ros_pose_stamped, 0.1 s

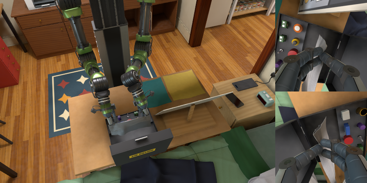R 632 -153 211, 20 13 -97, -97 19 -17, 0, tips 0 -6 143, 12 7 145, -12 7 145. L 633 30 212, 15 14 -98, 97 19 17, 0, tips 0 6 146, 12 -5 147, -12 -5 148. Base. Camera 1245 -159 1198, -61 15 -77, 29 96 -4
right_pose: {position: {x: 0.6316, y: -0.1535, z: 0.2111}, orientation: {x: -0.637, y: 0.762, z: -0.012, w: 0.119}}
right_gripper: {position: 0.0000}
right_thumb: {thumb_x: 0.0000, thumb_y: -0.0061, thumb_z: 0.1428}
right_index: {index_x: 0.0115, index_y: 0.0074, index_z: 0.1448}
right_middle: {middle_x: -0.0115, middle_y: 0.0067, middle_z: 0.1447}
left_pose: {position: {x: 0.6331, y: 0.0297, z: 0.2124}, orientation: {x: 0.628, y: 0.772, z: 0.101, w: 0.013}}
left_gripper: {position: 0.0000}
left_thumb: {thumb_x: 0.0000, thumb_y: 0.0057, thumb_z: 0.1464}
left_index: {index_x: 0.0115, index_y: -0.0051, index_z: 0.1470}
left_middle: {middle_x: -0.0115, middle_y: -0.0051, middle_z: 0.1477}
base: {forward: 0.0000, left: 0.0000, turn_left: 0.000}

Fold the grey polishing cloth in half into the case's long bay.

right_pose: {position: {x: 0.6759, y: -0.1525, z: 0.2012}, orientation: {x: -0.637, y: 0.761, z: -0.016, w: 0.124}}
right_thumb: {thumb_x: 0.0000, thumb_y: -0.0022, thumb_z: 0.1411}
right_index: {index_x: 0.0115, index_y: 0.0029, index_z: 0.1429}
right_middle: {middle_x: -0.0115, middle_y: 0.0034, middle_z: 0.1436}
left_pose: {position: {x: 0.6776, y: 0.0306, z: 0.2025}, orientation: {x: 0.627, y: 0.772, z: 0.105, w: 0.021}}
left_gripper: {position: 0.0005}
left_thumb: {thumb_x: 0.0000, thumb_y: -0.0078, thumb_z: 0.1400}
left_index: {index_x: 0.0115, index_y: 0.0035, index_z: 0.1433}
left_middle: {middle_x: -0.0115, middle_y: 0.0051, middle_z: 0.1431}
base: {forward: -0.0001, left: -0.0001, turn_left: 0.000}
